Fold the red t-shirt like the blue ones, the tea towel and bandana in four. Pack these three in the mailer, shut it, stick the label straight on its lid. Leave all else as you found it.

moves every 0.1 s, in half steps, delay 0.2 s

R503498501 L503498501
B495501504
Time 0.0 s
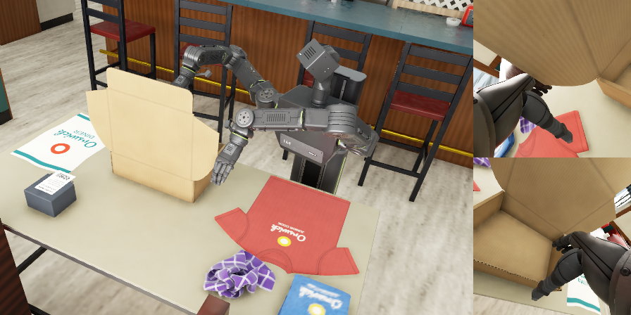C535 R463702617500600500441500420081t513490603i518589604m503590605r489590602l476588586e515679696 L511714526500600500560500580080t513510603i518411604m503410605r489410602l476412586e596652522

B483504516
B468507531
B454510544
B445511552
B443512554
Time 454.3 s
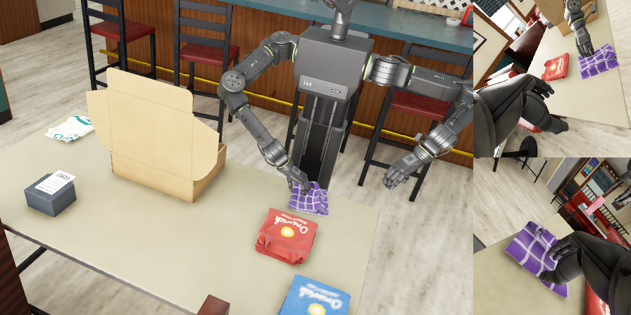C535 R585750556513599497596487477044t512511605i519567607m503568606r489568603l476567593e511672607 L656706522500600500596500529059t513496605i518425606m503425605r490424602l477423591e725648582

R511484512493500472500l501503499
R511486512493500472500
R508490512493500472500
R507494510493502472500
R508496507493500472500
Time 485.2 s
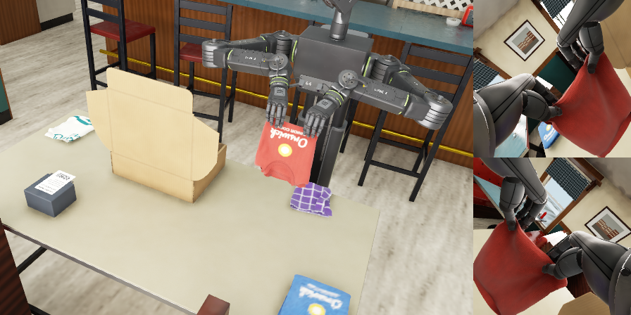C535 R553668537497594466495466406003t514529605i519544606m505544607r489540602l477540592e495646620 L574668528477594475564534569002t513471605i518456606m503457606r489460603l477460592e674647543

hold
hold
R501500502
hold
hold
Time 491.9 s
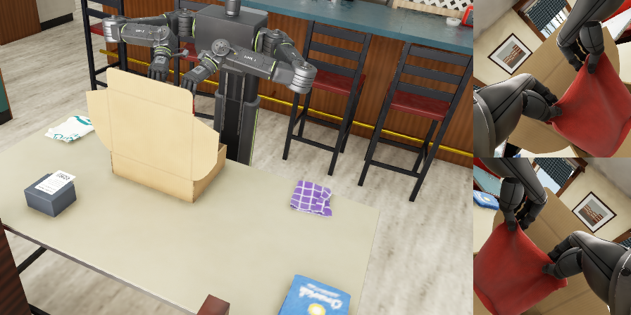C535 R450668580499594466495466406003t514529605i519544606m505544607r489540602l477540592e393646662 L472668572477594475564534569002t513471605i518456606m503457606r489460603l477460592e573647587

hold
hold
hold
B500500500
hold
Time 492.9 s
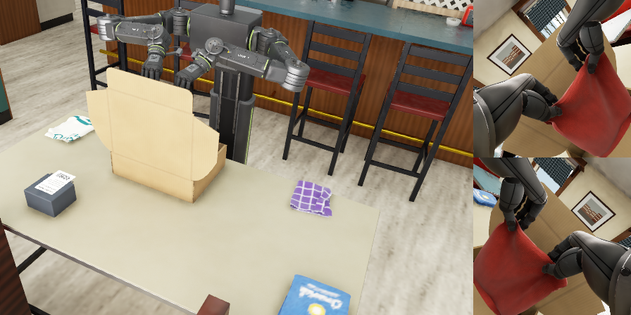C535 R445668582499594466495466406003t514529605i519544606m505544607r489540602l477540592e387646665 L467668573477594475564534569002t513471605i518456606m503457606r489460603l477460592e567647589

hold
hold
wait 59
R501502502 L500502500
R500506500 L499506498
R500516496 L499516494
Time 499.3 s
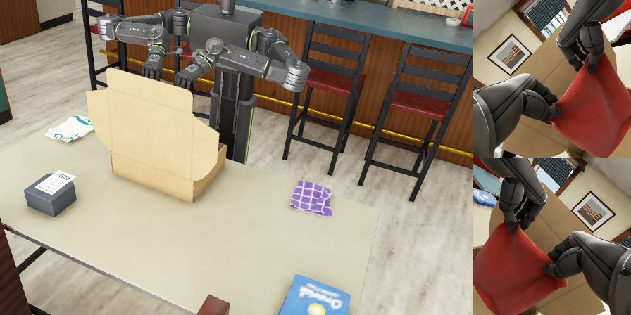C535 R446668582499594466495466406003t514529605i519544606m505544607r489540602l477540592e387646665 L467668573477594475564534569002t513471605i518456606m503457606r489460603l477460592e567647589

R498524492498500501500 L498524492498500501500
R496532488 L498532487
R495536485 L496538484496502502500
R494540483497502499500 L495542482
R494542483 L493542481497502504500
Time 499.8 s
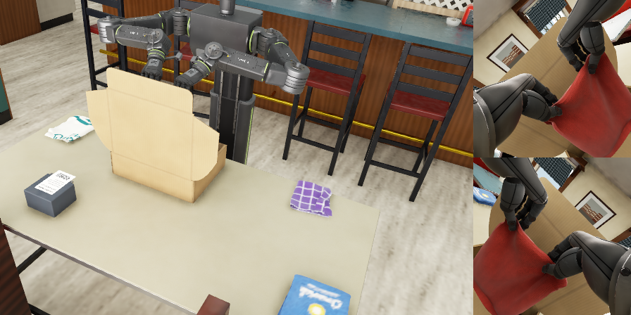C535 R445672580498594465496465406003t514529605i519544606m505544607r489540602l477540592e387649664 L467672571477594475563534569002t513471605i518456606m503457606r489460603l477460592e567649589

R494542483496502500500 L493542481
R494542483 L493542481497502504500
R494540483496502502500 L493542481
R494540483 L493542481
R491540482e506518495 L493542481
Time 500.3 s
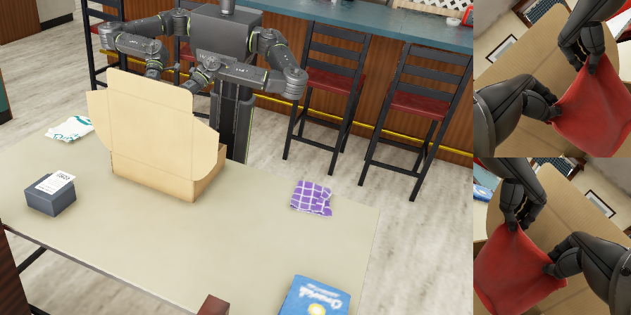C535 R443682576498593464494463407003t514529605i519544606m505544607r489540602l477540592e388655664 L465682567475593473564537568002t513471605i518456606m503457606r489460603l477460592e567656590

R490542480498500501500e504518498 L492540479497500504500
R489540479496500500500e505518497 L491538478
R491538478 L490538476
R491538478 L490538476
R488538477 L490538476498500501500
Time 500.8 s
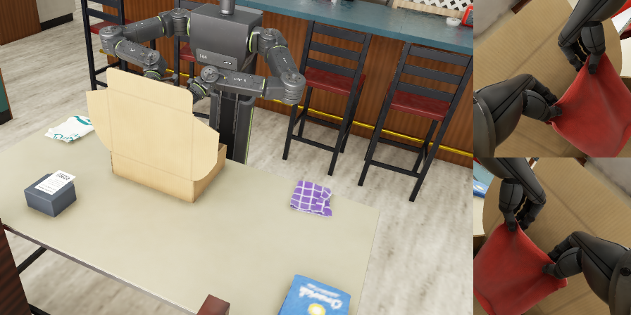C535 R442689572497593462494462408003t514529605i519544606m504544607r489540602l477540592e389658663 L463689562473592473564538567002t513471605i518456606m503457606r489460603l477460592e566660590

R488538477498500501500 L491540478496500502500e487516500
R489540479 L492540479
R493540481496500500500 L493542481496500502500
R494542488 L495542487
R498542496 L498542496
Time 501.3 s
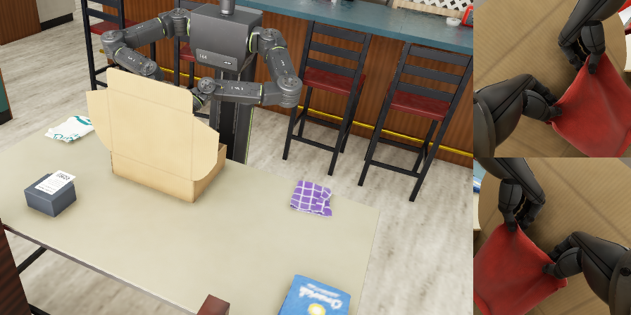C535 R439698566497592461494461408003t514529605i519544606m504544607r489540602l477540592e391663662 L461698557473592471563540566002t513471605i518456606m503457606r489460603l477460592e564664591

R502544508 L502542508
R507540519500500500500 L507540519
R512536528e500518509 L512536528500500500500
R515532533 L515532533
R515532535503500501500 L515530535502500499500
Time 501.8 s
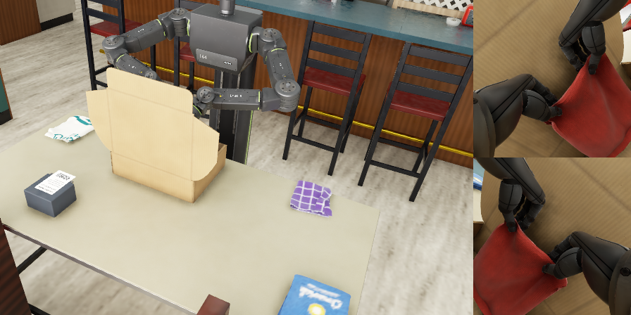C535 R439706567498592460494460409003t514529605i519544606m505544607r489540602l477540592e392668663 L461706557472592471563540566002t513471605i518456606m503457606r489460603l477460592e564668592

R515532535 L515532535
R515532533504500500500 L515532533504500498500
R515532533504500500500 L515534533503500496500
R515532533504500500500 L515534533504500495500
R515534533506500499500 L515534533
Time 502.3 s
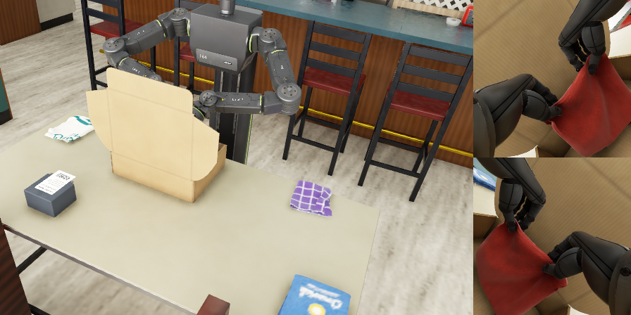C535 R442713574497592462494462408003t514529605i519544606m504544607r489540602l477540592e391672666 L464713564473592472564539567002t513471605i518456606m503457606r489460603l477460592e567673594

R515534533 L515532533504500495500e505510506
R514532531506500499500 L514530531e505510506
R512526528 L512526528503500496500e505508504
R509520522 L509520522e505508504
R506514517503500501500 L506514517502500499500
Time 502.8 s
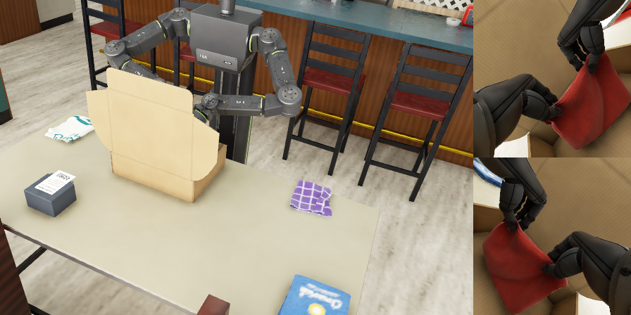C535 R445719579498594465494465407003t514529605i519544606m504544607r489540602l477540592e392675668 L467719570476593474565536568002t513471605i518456606m503457606r489460603l477460592e568676595

L505508511502500499500
hold
hold
hold
R501498502
hold
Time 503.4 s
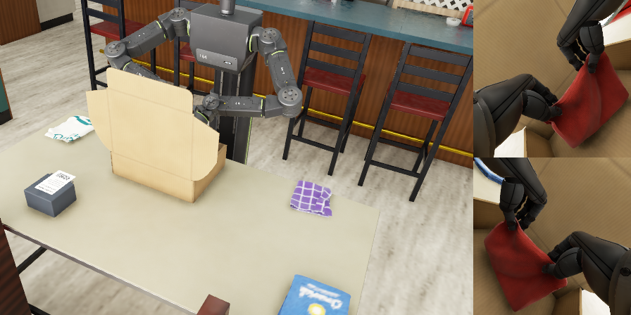C535 R446722582497594466494466406003t514529605i519544606m504544607r489540602l477540592e392677668 L468722572476594475565534568002t513471605i518456606m503457606r489460603l477460592e569677596

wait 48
R501496502 L500496500
R500492500 L499492498
R498484496497500499500 L497484495498500501500
R496476493496500500500 L496476493496500502500
R495468489496500500500 L495468489497500504500
R493464486496500500500e495480491 L494464488496500505500
R492462484496500500500e495478491 L494462483
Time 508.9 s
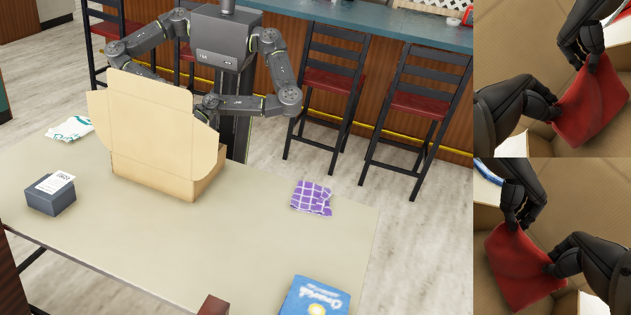C535 R446719581498594465494465407003t514529605i519544606m504544607r489540602l477540592e392676668 L467720571476594474565535568002t513471605i518456606m503457606r489460603l477460592e568676596

R491462482494500501500e497478490 L493462481496500505500
R491462482494500501500 L493462481496500505500
R493462481494500501500 L493462481496500505500
R492462479494500501500 L492462479496500505500
R492464479494500501500 L492462479496500505500
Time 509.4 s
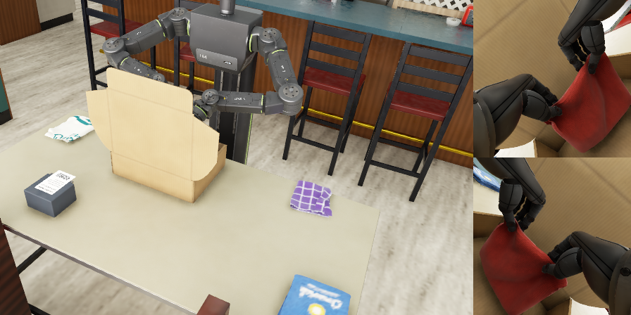C535 R444712577497592462494461408003t514529605i519544606m504544607r489540602l477540592e391672667 L465712567473592472564539567002t513471605i518456606m503457606r489460603l477460592e568673595

R490464480494500501500 L492464479496500505500
R490462480494500501500 L492464479496500505500
R490462480493500499500 L492462479496500505500
R490464480493500499500 L491464478496500505500
R490466476493500499500 L490466476494500505500
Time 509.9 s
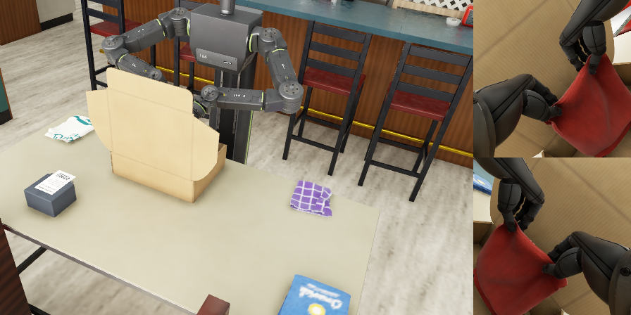C535 R442705572497591458494458410002t514529605i519544606m504544607r489540602l477540592e390669666 L464705563470591470563542566002t513471605i518456606m503457606r489460603l477460592e567671593

R488470472494500501500 L489470474494500505500e489484492
R487480471492500502500 L487480471494500505500
R485490467492500502500 L485490467494500505500
R485500467492500502500e509500487 L485498465494500505500
R485508467493500499500 L485506467
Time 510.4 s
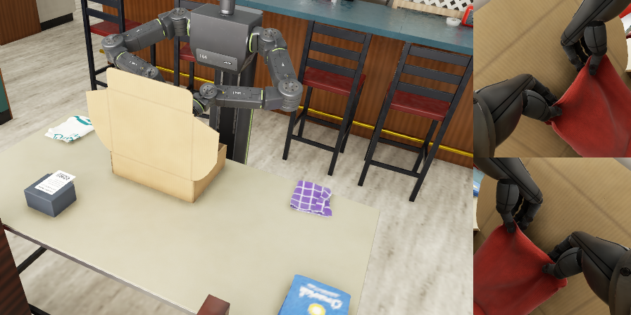C535 R439700567497589454494454412002t514529605i519544606m504544607r489540602l477540592e391667664 L461700557467588467561547564002t513471605i518456606m503457606r489460603l477460592e566668592

R488518477 L490518476496500505500
R494528488496500500500 L494530488
R498536496 L498538496
R501542502 L501542502t503467484i497520491m501511494
R501542502500500500500 L502542504t502475490i498515494m501509496
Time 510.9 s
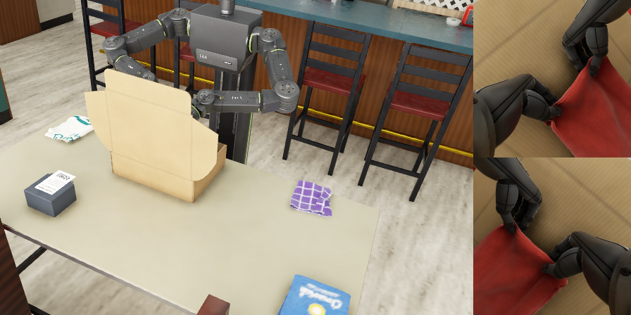C535 R437703561497587450494450413002t514529605i519544606m504544607r489540602l477540592e392669662 L458703552465587464560550562002t513471605i518456606m503457606r489460603l477460592e563670592

R503542505 L502542504501498497500t501481493i498513495m501507496
R503540510503500501500 L505540509t501480493
R506536517504500500500 L505536515503500496500t501479492m500508496
R508530521 L508530521503500496500t501478492i500513495
R509526522504500500500e502506504 L511526521t502477492e504506503
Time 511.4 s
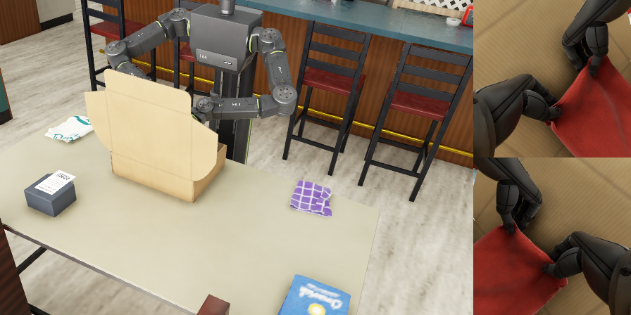C535 R437712562497587451495451413002t514529605i519544606m504544607r489540602l477540592e394675664 L459712552466587464560549563003t513472606i517457606m504457606r489460603l477460592e562676594

R507518519 L510518520504500498500i499513494
R505512513 L507512514t501475491i495512495
R504506507502500499500 Lt501474490m500509496
R503502505 Lt501473490
R502500504 L502500504t501473489m500509495
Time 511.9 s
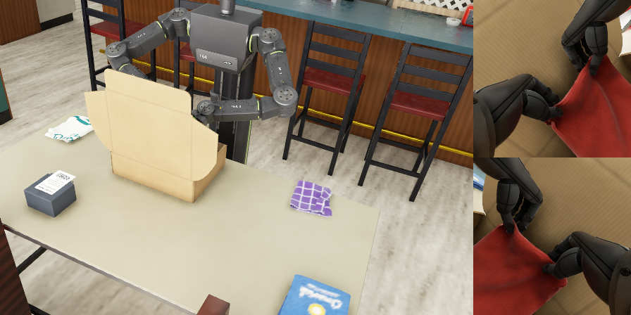C535 R438716565497588453495453412002t514529605i519544606m504544607r489540602l477540592e394676664 L460716555467588466561547564003t514473606i523459605m504457607r489460603l477460592e563677595

Lt501472489i493512495m501509495
Lt501471488
Li493513494m501510495
Lt502470488
Lt502469487
Li495515493
